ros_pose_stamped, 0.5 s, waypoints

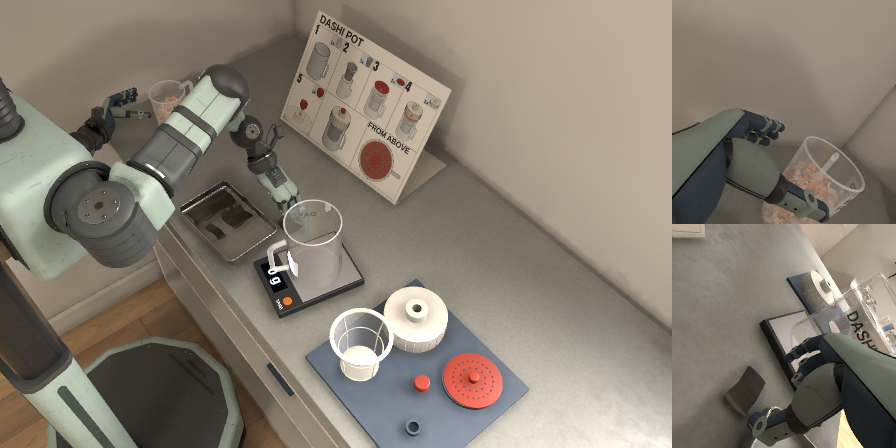R 468 -151 62, 0 0 -100, -8 -100 0, 45, tips 13 0 101, 13 79 102, 5 36 62, -8 34 56. L 437 306 131, 93 -31 -18, -31 -95 1, 81, tips 12 11 103, 18 -89 104, 3 -90 106, -11 -90 102. Base. Camera -142 -815 1130, 47 40 -78, 65 -76 0
right_pose: {position: {x: 0.4677, y: -0.1513, z: 0.0618}, orientation: {x: -0.999, y: 0.042, z: 0.001, w: 0.000}}
right_gripper: {position: 0.0450}
right_thumb: {thumb_x: 0.0127, thumb_y: -0.0001, thumb_z: 0.1013}
right_index: {index_x: 0.0129, index_y: 0.0787, index_z: 0.1021}
right_middle: {middle_x: 0.0054, middle_y: 0.0364, middle_z: 0.0624}
right_ring: {ring_x: -0.0084, ring_y: 0.0335, ring_z: 0.0558}
left_pose: {position: {x: 0.4373, y: 0.3062, z: 0.1311}, orientation: {x: 0.760, y: -0.119, z: 0.631, w: 0.102}}
left_gripper: {position: 0.0806}
left_thumb: {thumb_x: 0.0125, thumb_y: 0.0107, thumb_z: 0.1031}
left_index: {index_x: 0.0178, index_y: -0.0888, index_z: 0.1044}
left_middle: {middle_x: 0.0034, middle_y: -0.0899, middle_z: 0.1056}
left_ring: {ring_x: -0.0108, ring_y: -0.0901, ring_z: 0.1017}
base: {forward: 0.0000, left: 0.0000, turn_left: 0.000}

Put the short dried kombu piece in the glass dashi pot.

right_pose: {position: {x: 0.4694, y: -0.1497, z: -0.0005}, orientation: {x: -0.997, y: 0.074, z: 0.002, w: -0.001}}
right_thumb: {thumb_x: 0.0127, thumb_y: -0.0002, thumb_z: 0.1012}
right_middle: {middle_x: 0.0053, middle_y: 0.0366, middle_z: 0.0629}
right_ring: {ring_x: -0.0084, ring_y: 0.0335, ring_z: 0.0559}
left_pose: {position: {x: 0.4366, y: 0.3063, z: 0.1315}, orientation: {x: 0.760, y: -0.119, z: 0.631, w: 0.102}}
left_thumb: {thumb_x: 0.0125, thumb_y: 0.0109, thumb_z: 0.1036}
left_index: {index_x: 0.0177, index_y: -0.0883, index_z: 0.1045}
left_middle: {middle_x: 0.0034, middle_y: -0.0900, middle_z: 0.1056}
